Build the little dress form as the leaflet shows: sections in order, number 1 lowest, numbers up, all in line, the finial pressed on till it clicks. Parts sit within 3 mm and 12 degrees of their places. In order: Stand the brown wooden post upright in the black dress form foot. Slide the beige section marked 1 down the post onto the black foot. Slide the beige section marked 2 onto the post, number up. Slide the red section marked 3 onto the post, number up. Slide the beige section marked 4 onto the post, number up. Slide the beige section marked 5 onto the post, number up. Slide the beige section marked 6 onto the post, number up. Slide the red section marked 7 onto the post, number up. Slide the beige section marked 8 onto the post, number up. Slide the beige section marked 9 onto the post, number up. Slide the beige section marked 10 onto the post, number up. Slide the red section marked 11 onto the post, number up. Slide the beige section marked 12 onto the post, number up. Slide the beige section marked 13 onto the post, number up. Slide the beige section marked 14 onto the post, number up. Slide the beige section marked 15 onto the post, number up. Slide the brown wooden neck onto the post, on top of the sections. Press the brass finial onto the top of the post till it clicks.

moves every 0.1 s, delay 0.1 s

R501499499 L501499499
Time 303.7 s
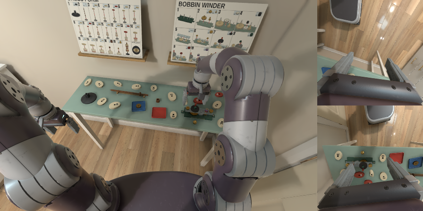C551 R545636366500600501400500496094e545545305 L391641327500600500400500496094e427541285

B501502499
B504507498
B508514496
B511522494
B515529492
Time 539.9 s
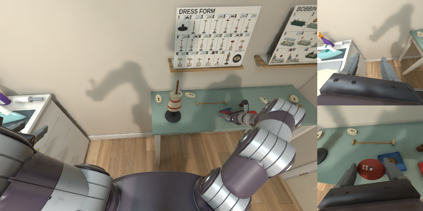C551 R608678382477564573595500530078e592586310 L385609315483554583593536496061e448536259

hold
hold
R498496497
R495492494
R485487485501499500500
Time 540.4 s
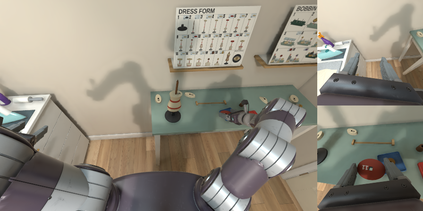C551 R607677381477564573595500530078e591584310 L385609315483554583593536496061e448536259

R474481476
R466476473
R461473473499498501500
R458472477499497501500
R457472482
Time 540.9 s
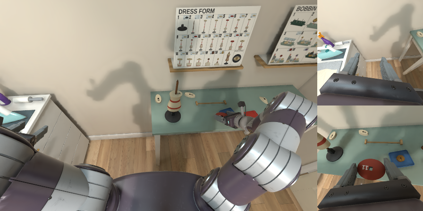C551 R589664368476564573595499531078e580567301 L385609315483554583593536496061e449536260

R456471486500498501500
R454470489500497501500
R454470493
R454470495500498500500
R454470497500498500500e469475482 Le500500501
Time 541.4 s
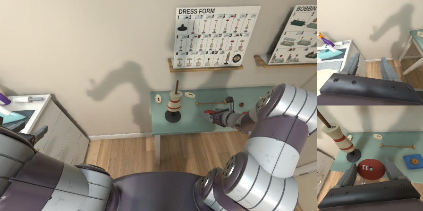C551 R565648362475564573594499534078e561552290 L385610315483554583593536496061e449536259

R454469499500497501500e474474486 Le500500501
R454469501e477475486 Le499500500
R455470502500498501500e479477486 Le499500499
R455470504500497501500e481482484
R454470507
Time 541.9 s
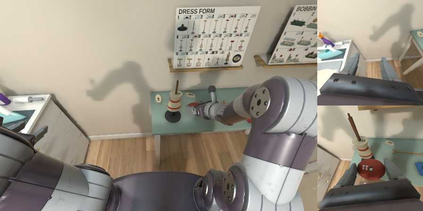C551 R540632363472564571593499536078e548540281 L385610315483554583593536496061e449536259

R455470511500498500500
R456471515500498500500
R458472520500498501500
R459474524
R463476526
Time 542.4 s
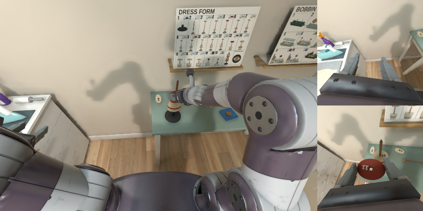C551 R516617372471565570592500539078e542536279 L385610315483553583593536496061e448536260

R468478525501498501500
R478483520
R487489513
R494493506501500500500
hold
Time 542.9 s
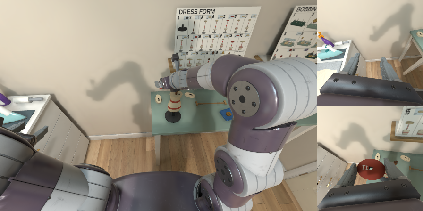C551 R505610381469564570592500540078e538535285 L385610315483554583593536496061e449536259

hold
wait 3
R501500500
R502500500
hold
hold
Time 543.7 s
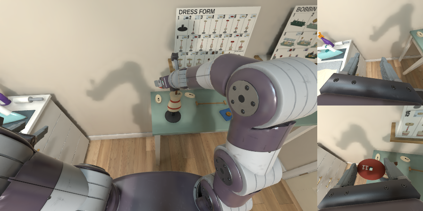C551 R506610381469564570592500540078e538535285 L385610315483554583593536496061e449536259

hold
R505499502
R511500506
R520500511
R528499516
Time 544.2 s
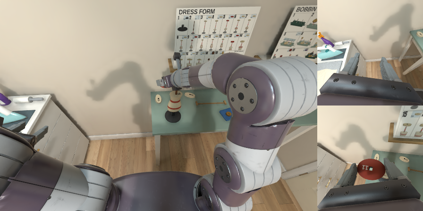C551 R510610384469564570592500540078e540535287 L385610315483554583593536496061e449536260

R531500518500500501500
R530501518
R523502513501500500500
R514502508
R506501503
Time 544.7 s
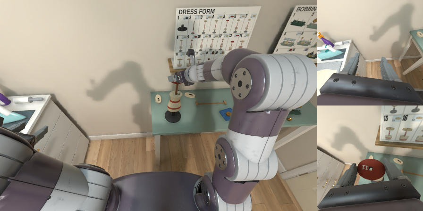C551 R523612392468564570591500541078e543537293 L385610315483554583593536496061e448536259

R502502500
hold
hold
R500499499
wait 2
R499501500
R499503501
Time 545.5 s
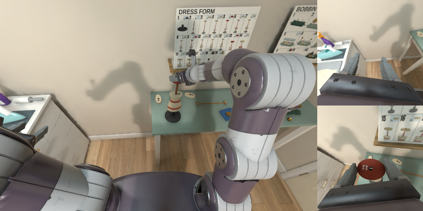C551 R524612392469564570591500541078e544538294 L385610315483554583593536496061e448536259

R499503501
R500503500
R500503499
R500502499
hold
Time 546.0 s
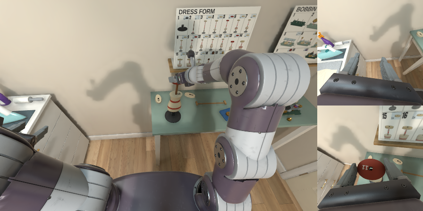C551 R523615393469564570591500541078e543538296 L385610315483554583593536496061e448536259

hold
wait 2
R501500499
R501501499
R501502499
R500502499
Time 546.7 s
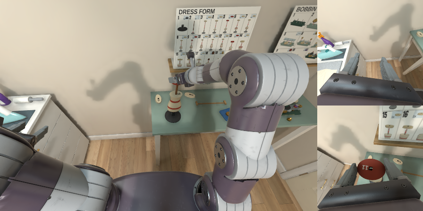C551 R523615393469564570591500541078e543539296 L385610315483554583593536496061e448536259

R500502499
hold
R501501499
hold
hold
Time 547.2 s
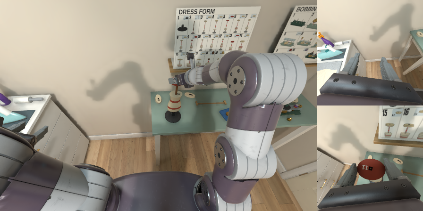C551 R523617393469564570591500541078e543539297 L385610315483554583593536496061e448536259

hold
R500507499
R500518499
R500530500500499500500
R501539500
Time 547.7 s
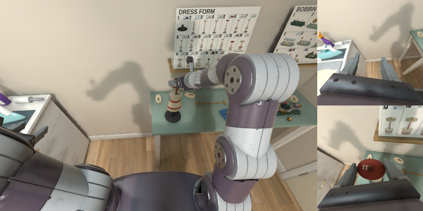C551 R523625393468564570591500541078e543542301 L385610315483554583593536496061e448536260

R501538499
R501532498
R501520498
R501509499
hold
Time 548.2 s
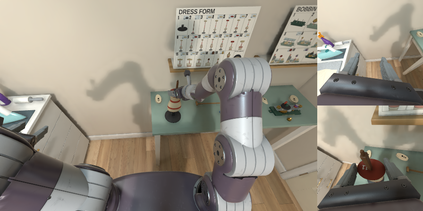C551 R523639393468564570591500541078e543549309 L385610315483554583593536496061e448536259

hold
R500500499
hold
R501500499500500500516
hold
hold
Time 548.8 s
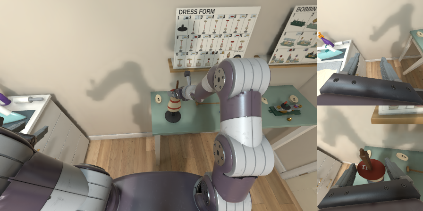C551 R523639393468564570591500541094e543549309 L385610315483554583593536496061e448536259

hold
hold
R500499499
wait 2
R502498497
R503497493
R505495488
R507493482
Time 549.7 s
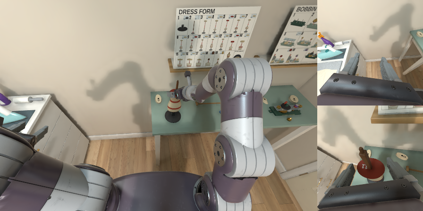C551 R524639391468564570591500541094e544547307 L385610315483554583593536496061e448536259

R509490476
R509487470
R507482465
R505479462
R504480463499500500500
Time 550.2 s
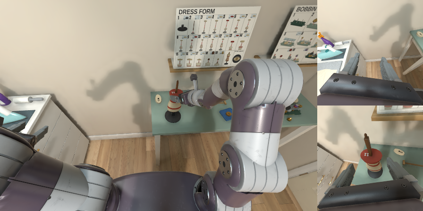C551 R528631375468563571591500541094e545539290 L385610315483554583593536496061e448536259

R503482467
R501487476
R500492486
R500497494
hold
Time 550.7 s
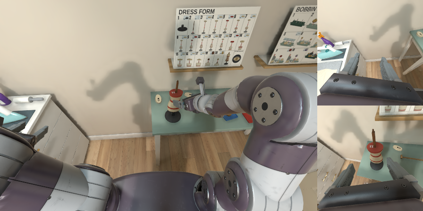C551 R529624362468564570591500541094e545535277 L385610315483554583593536496061e448536260

hold
hold
hold
B502496500
B505489500
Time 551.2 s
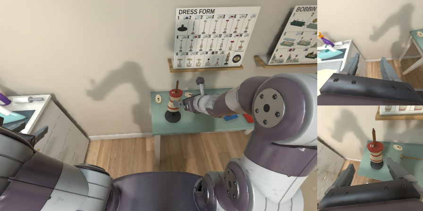C551 R529624362468564570591500541094e546535278 L385610315483553583593536496061e449536260

B509481500
B512473500
B516466500
R503500501 B519459500
B521454500
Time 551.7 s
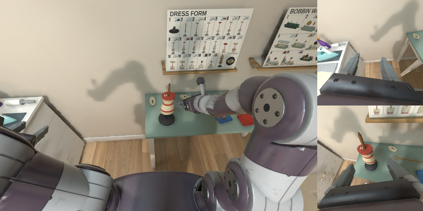C551 R530624362468564570591500541094e546535278 L385610315483553583593536496061e449536260

B523449500
B526445500
B527441501
B528439501
B529438500
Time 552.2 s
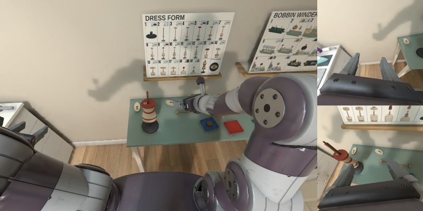C551 R529624362468564570591500541094e545535277 L385610315483554583593536496061e449536260

B529438500
B528439500
B527441500
B526443500
B524447500
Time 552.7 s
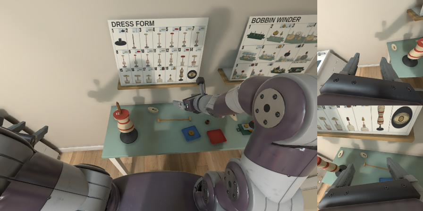C551 R529624362468564570591500541094e545535277 L385610315483554583593536496061e448536259

B522453500
B520458500
B517464500
B513471500
B509479500
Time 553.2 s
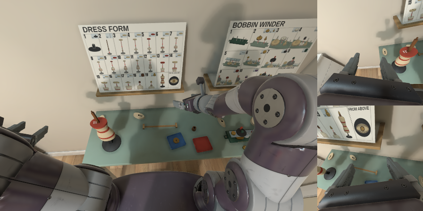C551 R529624362468564570591501541094e544535276 L385610315483554583593536496061e447536259

B506487500
B503494500
hold
hold
hold
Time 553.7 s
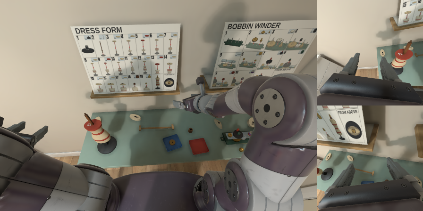C551 R529624362468564570591500541094e545535277 L385610315483554583593536496061e449536260

hold
hold
R503503499500501500500
R507507499500503500500
R520512501499506500500
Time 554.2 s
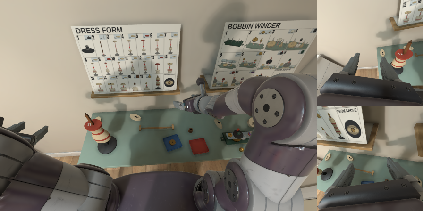C551 R531626362470564571592500539094e545535278 L385610315483554583593536496061e448536260

R534517503498508499500
R543521504497509499500
R549524505497510499500
R551525505497510499500
R551524505497511499500
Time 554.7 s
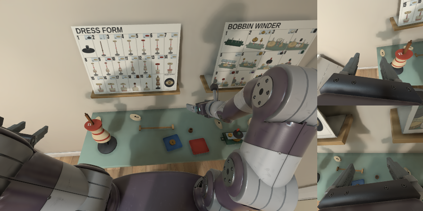C551 R554638364482568571597501524094e553540289 L385610315483554583593536496061e448536259

R551524505497511499500
R551524504497511498500
R551524504497511498500
R550524504497511499500
R550524504497511499500
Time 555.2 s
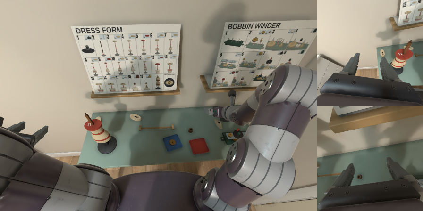C551 R581651367496572569600501505094e567549300 L385610315483554583593536495061e448536259

R551524504497511499500
R551524504497511499500
R550523504498511499500
R550523504498511500500
R550523504497511500500
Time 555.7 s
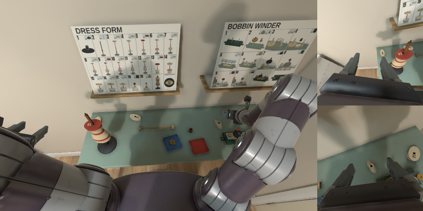C551 R609665370509575565599501485094e582561306 L385610315483554583593536495061e448536259

R550524504497511499500
R551523504497511499500
R551522504497511500500
R550523504497511500500
R550523504498511500500
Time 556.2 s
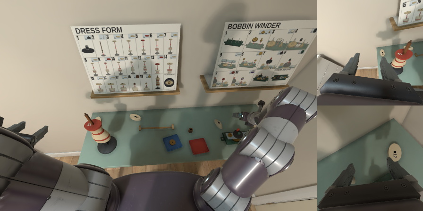C551 R636679372520580557594501466094e596577311 L385610315483554583593536495061e448536259

R550522504498511500500
R546520503498510500500
R540517503498509499500
R530511503499507499500
R519506502500505499500
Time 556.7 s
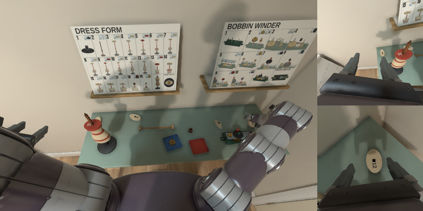C551 R658690373527582550587501452094e604594313 L385610315483554583593536495061e448536259

R510501501
hold
hold
hold
R499499500
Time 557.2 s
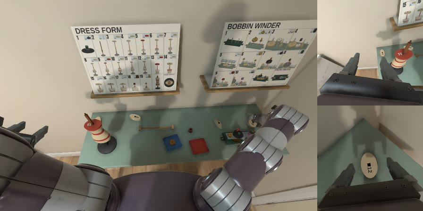C551 R661691374529582550586500450094e605597313 L385610315483554583593536496061e448536259

R499499501500500500496
R499501504
R499504506500499500496
R500508507500498499496
R501510507500499499496
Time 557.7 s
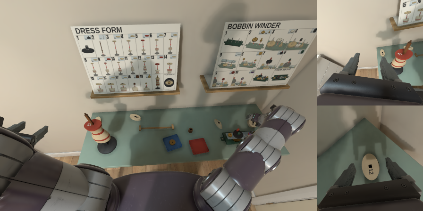C551 R661693376528582550587500451086e605600314 L385610315483554583593536496061e448536259

R501509505500500500496
R501506503500500500496
R501502502500500500496
hold
hold
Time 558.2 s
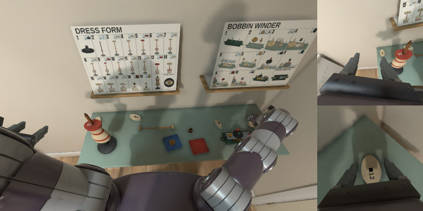C551 R662697378528582550587500451078e605605315 L385610315483554583593536496061e448536259

hold
hold
hold
R498498499
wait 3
R499498500500500499475
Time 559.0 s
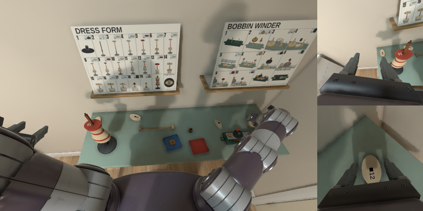C551 R662697378528582550587500451078e605605315 L385610315483554583593536496061e448536259

hold
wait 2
R500498499
R500498499500500500496
hold
hold
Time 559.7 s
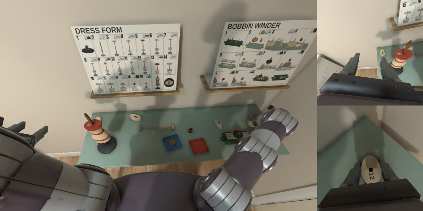C551 R662697378528582549587499451056e605605315 L385610315483554583593536496061e448536259

R499495499
R498490499
R492484498500498500500
R485478496500496500500
R474474493500494501500
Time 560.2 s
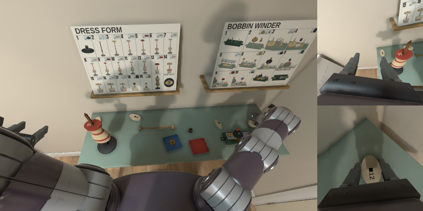C551 R660692378528582550588499453056e604597314 L385610315483554583593536496061e448536259

R463473490500491501500
R454475488500488501500
R448478487500487501500
R445482487499486501500
R445486487499486501500
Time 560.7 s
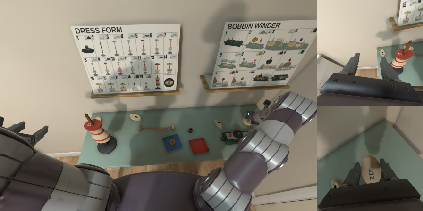C551 R638678373518582555595499470056e595575312 L385610315483554583593536496061e448536259

R444489486500486501500
R444490486500485501500
R444489486500485501500
R444488486500485501500
R445487487500486501500
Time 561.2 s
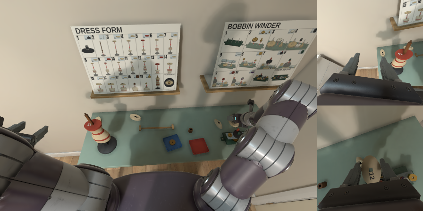C551 R608672366503582557600499496056e584563308 L385610315483554583593536496061e448536259

R446485487499486501500
R446484486499486501500
R446483486500485501500
R447483487500485501500
R447483486500486501500
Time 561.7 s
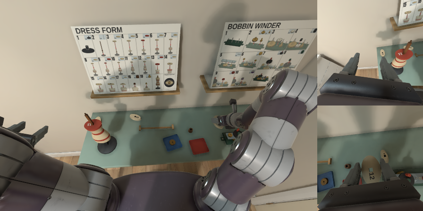C551 R580664359489582556598498522056e569552303 L385610315483554583593536496061e448536259

R447483486500486501500
R447483486499486501500
R447484486499486502500
R447484486500485501500
R448483486500485501500
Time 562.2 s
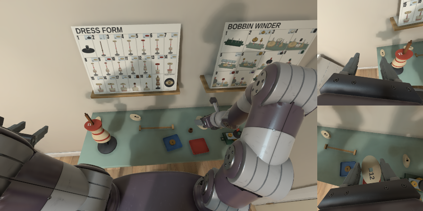C551 R551654352475582551589499545056e555543295 L385610315483554583593536496061e448536259

R448483486500486501500
R448483486500486501500e479491479
R448483486499486501500e482492480
R448483485499486502500e485492483
R449483486500486502500
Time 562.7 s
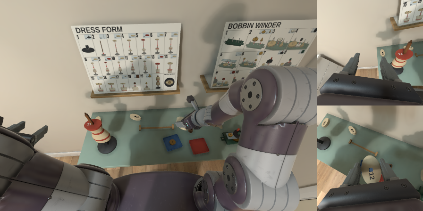C551 R522645345463583543575499567056e543537284 L385610315483554583593536496061e449536260

R449483486500485501500
R448483486500485501500
R448483486499486501500
R449482486499486501500
R449482486500486501500
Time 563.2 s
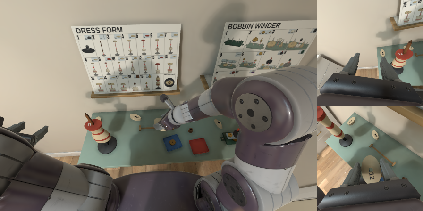C551 R494636337454583532555499584056e537534279 L385610315483554583593536496061e449536260

R449482485500486502500
R449482485499486502500
R449482486499486501500
R449481486500486501500
R449481485500486501500
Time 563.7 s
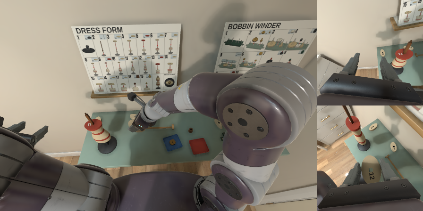C551 R466627329447583519532499595056e530534279 L385610315483554583593536496061e449536260

R449481485500486501500
R449482485499486501500
R450482485499486501500
R451482486500486501500
R454483487500488502500
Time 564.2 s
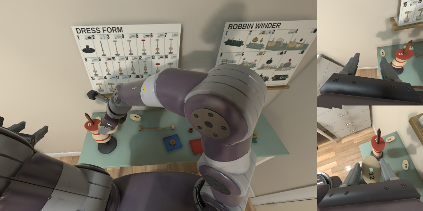C551 R438618321445583504506499600056e518539283 L385610315483554583593536496061e449536260

R460485488499490502500
R472489491499492501500
R483493494500495501500
R493496497500497501500
R499498499
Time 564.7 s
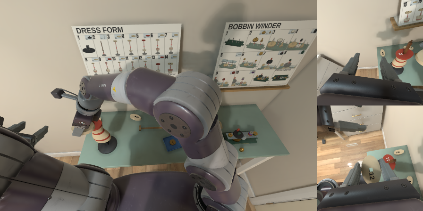C551 R422612317444583495491500600056e510543285 L385610315483554583593536496061e449536259

hold
hold
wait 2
R502500499
hold
R502499500
